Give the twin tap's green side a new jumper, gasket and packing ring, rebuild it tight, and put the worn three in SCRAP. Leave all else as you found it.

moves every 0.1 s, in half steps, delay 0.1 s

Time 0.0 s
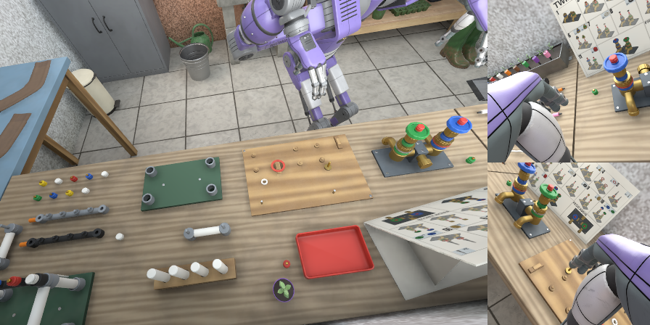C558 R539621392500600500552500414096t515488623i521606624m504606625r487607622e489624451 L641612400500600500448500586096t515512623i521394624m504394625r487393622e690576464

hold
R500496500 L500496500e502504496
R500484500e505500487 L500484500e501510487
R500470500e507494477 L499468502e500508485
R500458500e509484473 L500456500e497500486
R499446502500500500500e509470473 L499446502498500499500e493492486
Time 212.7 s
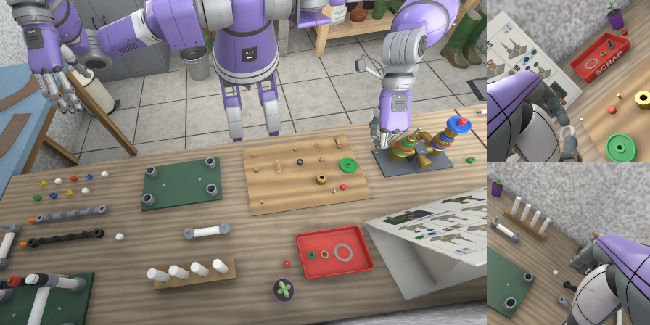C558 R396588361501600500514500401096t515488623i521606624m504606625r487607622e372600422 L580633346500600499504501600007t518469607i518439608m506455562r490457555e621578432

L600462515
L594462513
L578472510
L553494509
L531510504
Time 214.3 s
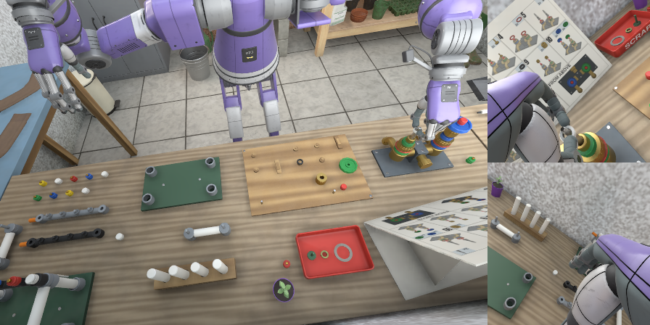C558 R396588361500600500514500401096t515488623i521606624m504606625r487607622e372600422 L605634349500600500505500600007t518469607i518439608m506455562r490457555e622582447

L500532500
L500518500
hold
hold
Lt499498499i500503499
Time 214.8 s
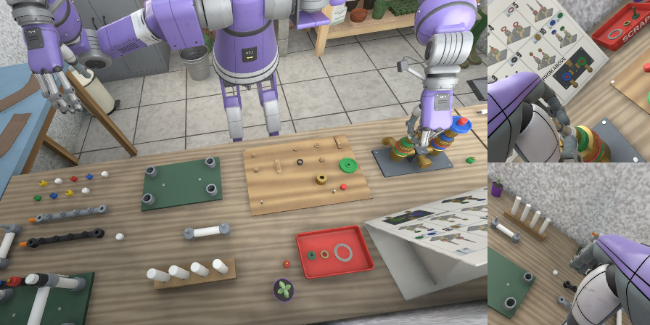C558 R396588361500600500514500401096t515488623i521606624m504606625r487607622e372600422 L605640349500600499505501600007t518469607i518439608m506455562r490457555e622582446

Lt501500500i500501500
Lt500501500i500499500
L500496500t500502500i500498500
L500480500t500503501i500497500
L498462499t500504500i500497500
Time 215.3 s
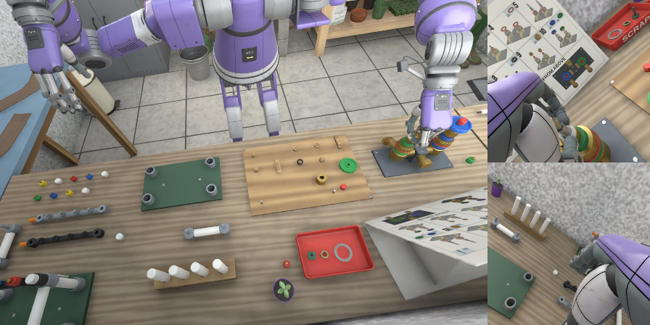C558 R396588361500600500514500401096t515488623i521606624m504606625r487607622e372600422 L605640349500600500505500600009t518470607i518438608m506454562r490457555e622582446

L500454500t499504500i499495500m500501504r500501504
L500458500502500501500t499503499m500501506r500501505
L500472500m500500506r500501505
Lm500500506r500501505
Lm500501505r500501505
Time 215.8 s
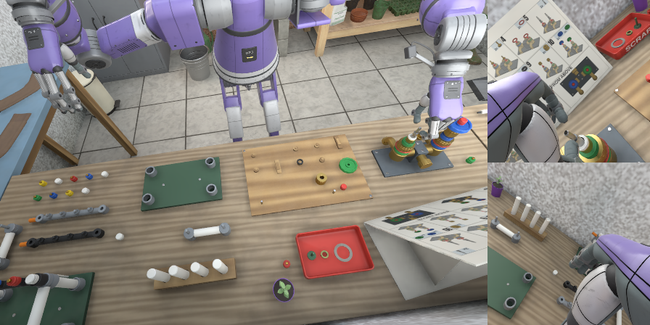C558 R396588361500600500514500401096t515488623i521606624m504606625r487607622e372600422 L605630349500600500505500600016t517475606i517432608m506455568r490458560e622581447

Lm500501504r500501504
Li500499500
Lt500502504i500496505m500500505
Lt500511513i500485514m499495523
Lt500525517i501472516m499472544
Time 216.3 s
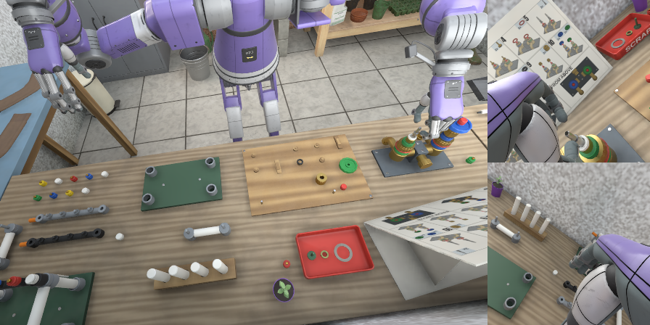C558 R396588361500600500514500401096t515488623i521606624m504606625r487607622e372600422 L605630349500600500505500600017t517476607i517430610m506457575r490460565e622581447

Lt498530512i504470509m500448544
Lt499523503i505483502m501446525
Lt498511499i506492499m502465506
Lt499506498m501485499
Lt499503499
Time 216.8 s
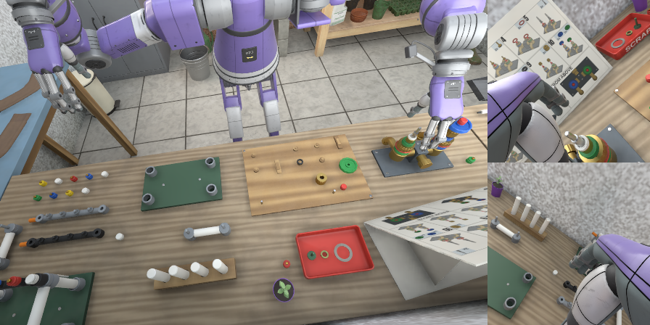C558 R396588361500600500514500401096t515488623i521606624m504606625r487607622e372600422 L605630349500600500505500600096t516509624i522396625m506399626r490460566e622581447

Lm500498500
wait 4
L500498500t500498501i500501500m500501500
L500480500t500488502i500507501m500506500
L496460500t500483501i500511500m500512500
L474446500i500507499m500512500
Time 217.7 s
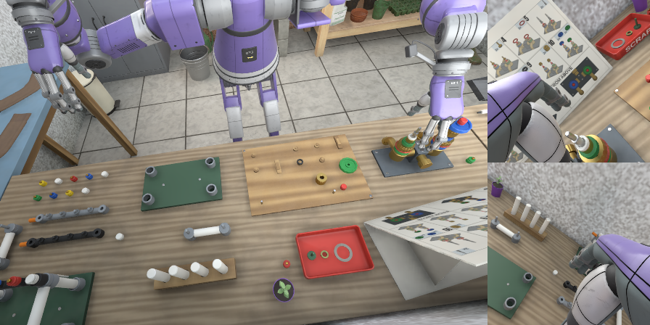C558 R396588361500600500514500401096t515488623i521606624m504606625r487607622e372600422 L605629349500600500504500600095t515508624i524400626m506396625r490460566e622581447

L446448500t500490500i500504498m500512500
L420480500t500489500i500507499m500512500
L409522502t500486500i500512500m500512500
L402548501500500500500t500488500i500512500m500512500
L402556501t500490500i500512500m500512500e499490454
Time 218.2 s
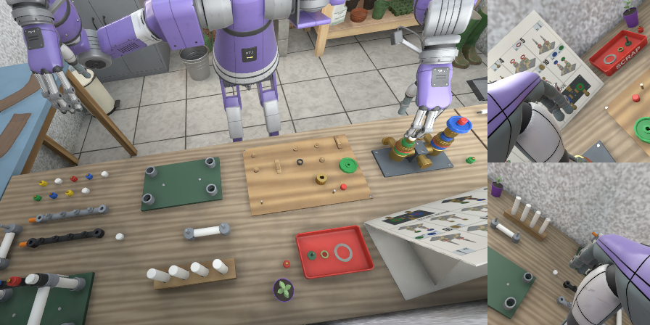C558 R396588361500600500514500401096t515488623i521606624m504606625r487607622e372600422 L591622349500600500504500600056t515486624i524415625m506416625r490460566e622580442

L405558500t500493500i500512500m500512500e499488444
L405556500t500500499i500502500m500501500e495488433
L404558502t501494499i500503500m500503499r500500498
L407552501t500498500i500504500m500503500r500500501
L404554502i500503500m500503500r500500501
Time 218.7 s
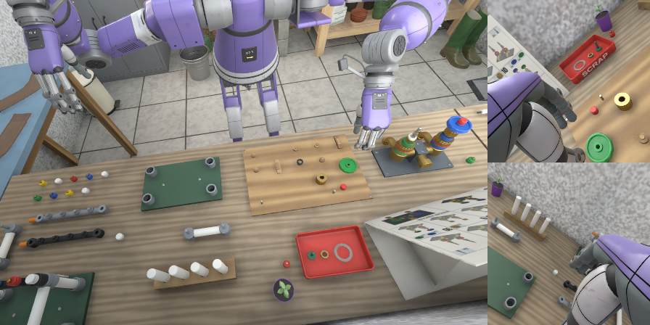C558 R396588361500600500514500401096t515488623i521606624m504606625r487607622e372600422 L566637350501600500504500600034t515476624i524427625m506428625r490460565e621578427

L404556502t500501501i500502500
L402556501t500498500i500502500m500501500e455520393
L407554501t500493499i500504499m500503499r500500498e448528399
L420548500t499500500i500501500m500501500r500500501e447528413
L435542501t500502500i500499500r500500501e454530434
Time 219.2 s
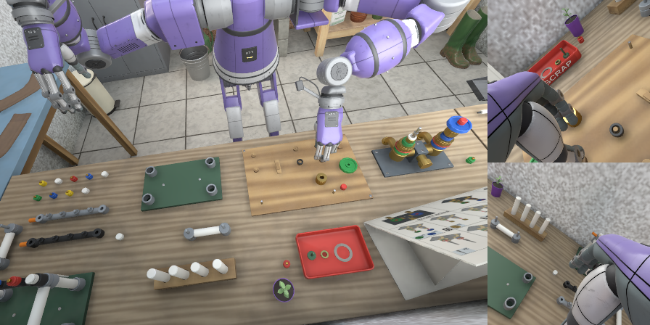C558 R396588361500600500514500401096t515488623i521606624m504606625r487607622e372600422 L542651350500600500504500600025t515472624i524433625m506432625r490460566e611582401

L456542502r500500501e466528456
L478540500t500502500m500499500
L494534500
L500526500
L500514500
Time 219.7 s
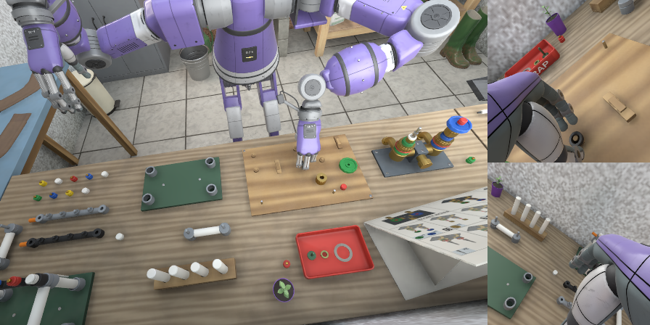C558 R396588361500600500514500401096t515488623i521606624m504606625r487607622e373600422 L532660350500600500504500600027t515474624i524432625m506432625r490460566e603589391

hold
hold
hold
Lt500495500i500505500m500505500
Lt500490500i500510500m500510500
Lt500496500i500501500m500501500r500500499
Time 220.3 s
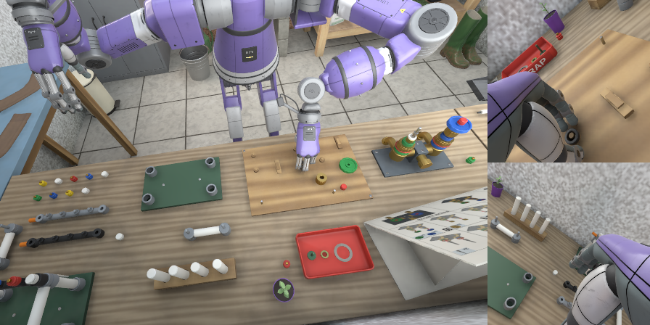C558 R396588361500600500514500401096t515488623i521606624m504606625r487607622e373600422 L532663350500600500504500600022t515472624i524434625m506434625r490460566e603590391

Li500501500m500501500r500500499
Lt500501500i500502500
Lt500496499i500504499m500504499
Lt501494499i499504499m500504499r500500497
Lt500501500i500501500m500504500r500500501
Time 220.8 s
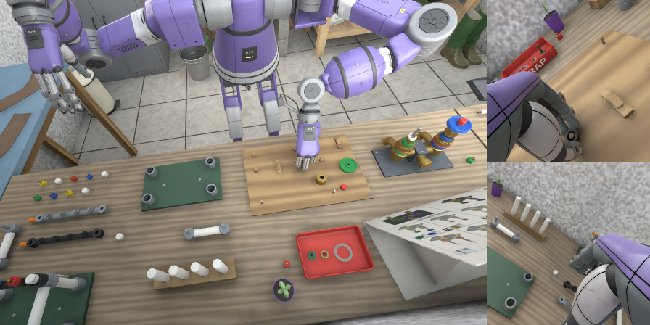C558 R396588361500600500514500401096t515488623i521606624m504606625r487607622e373600422 L532663350500600500504500600014t515468624i524439625m506438625r490460565e603590391

Lt500498500i500501500m500501500r500500501
Lt500495498i500503499r500500499
L502490501t500495499i500501500r500500497
L504468502i499502500m500502499r500500497
L517442500r500499498
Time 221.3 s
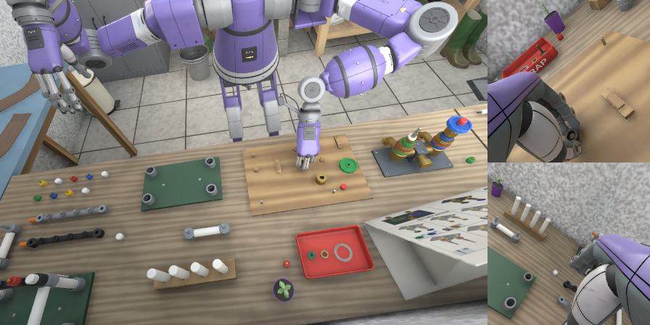C558 R396588361500600500514500401096t515488623i521606624m504606625r487607622e373600422 L532662350500600500504500600014t515468624i524439625m507438625r490460564e604590391

L539422499r500499498e535444540
L565422499
L589432500
L603444501
L606452500
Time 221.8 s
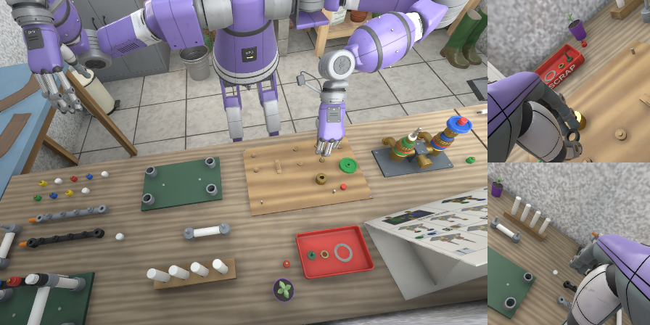C558 R396588361500600500514500401096t515488623i521606624m504606625r487607622e372600422 L547644350500600500504500600014t515468624i523440626m507439625r490459561e613579405

L608452499t501495499i500503499r500500499
L607452498t501494499
L608452499
L608452499r500499499
L606454500m500503499
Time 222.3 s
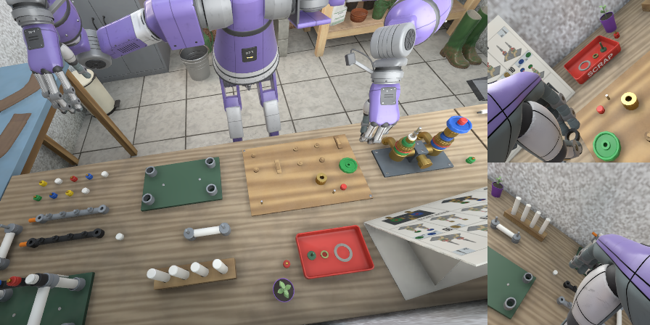C558 R396588361501600500514500401096t515488623i521606624m504606625r487607622e372600422 L575631350500600500504500600013t515468624i524440626m507439625r490459560e621578433

L606454500
L604456499
L593460499
L574478500
L548504500
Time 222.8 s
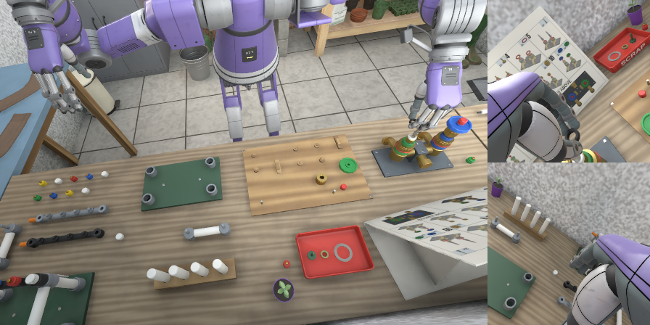C558 R396588361500600500514500401096t515488623i521606624m504606625r487607622e372600422 L600620350500600500504500600013t515468624i524440625m507439625r490458559e622580445

L524518499
L509512499
hold
hold
hold
L498516499
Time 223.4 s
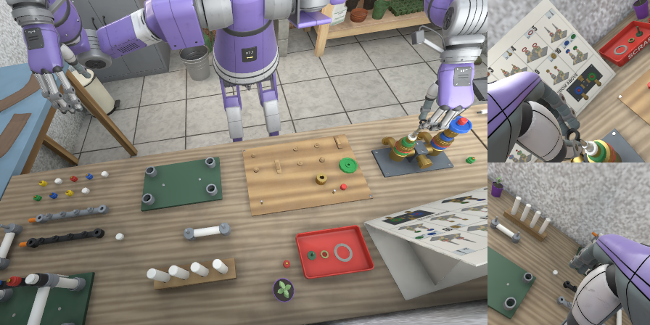C558 R396588361500600500514500401096t515488623i521606624m504606625r487607622e372600422 L605622350500600500504500600013t515468624i524440625m507439625r490458559e622581447

L499532497
L501544498
L501546498
L500544500
L500538500
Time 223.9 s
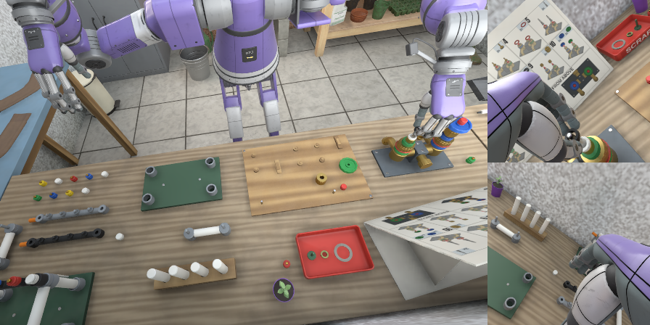C558 R396588361500600500514500401096t515488623i521606624m504606625r487607622e372600422 L605630349500600500504500600013t515468624i524440625m507439625r490458559e622581447

L499524502
hold
L500500500
hold
hold
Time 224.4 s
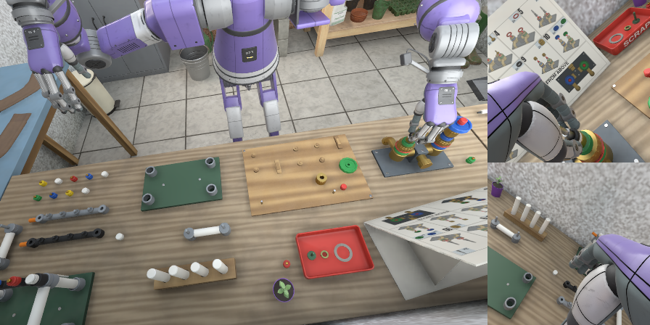C558 R396588361500600500514500401096t515488623i521606624m504606625r487607622e372600422 L605635350500600500504500600013t515468624i524440625m507439625r490458559e622581447

Lt500496499m500502500
Lt500499500i500501500m500501500
Lt500501500i500499500m500499500
L500496500t500501500i500498500
L500482500t500502500i500498500m500498500
L500464500t500502500i500497500m500497500
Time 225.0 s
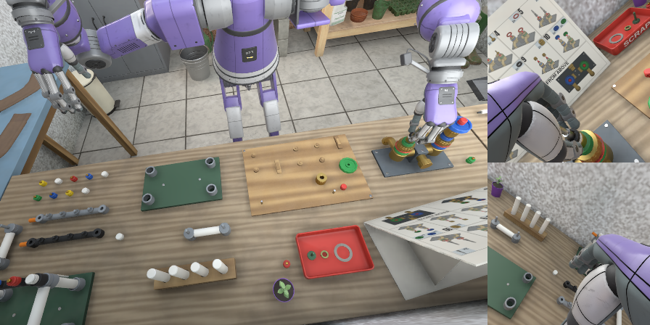C558 R396588361500600500514500401096t515488623i521606624m504606625r487607622e372600422 L605635350500600500504500600016t515469625i524439626m507438625r490458559e622581447

L498446499t500505500i500494500m500494500r500500501
L493436497t500510500i500489500m500489500r500501504
L465442490i500490500r500501505
L436456482r500501504
L414492478r500501503
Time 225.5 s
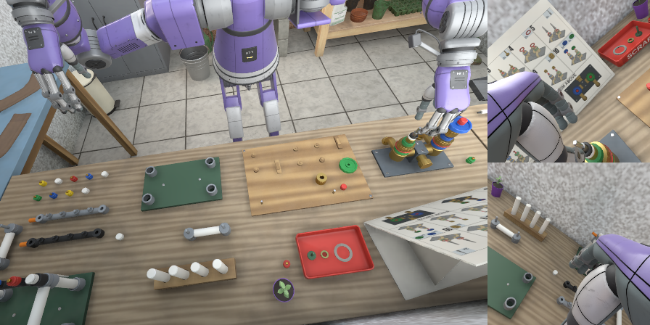C558 R396588361500600500514500401096t515488623i521606624m504606625r487607622e372600422 L602622349500600500504500600036t514478625i524428626m507427625r490459563e622580445

L405524474
L398546474
L403546473e495490429
L398548474e488492419
L401546473
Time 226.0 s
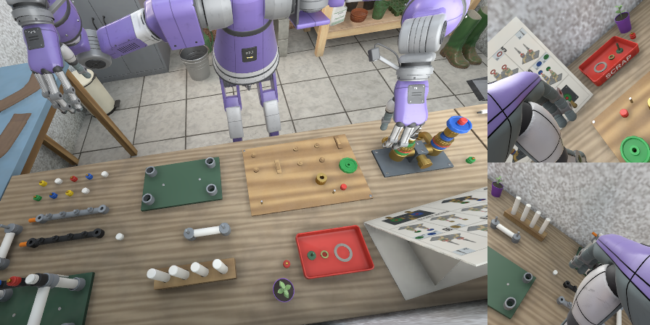C558 R396588361500600500514500401096t515488623i521606624m504606625r487607622e372600422 L579627342500600500504500600040t514480625i524425626m507426625r490460566e621578430

L400548474
L400548474
L407556475
L420568478e460524419
L445580486e468530441
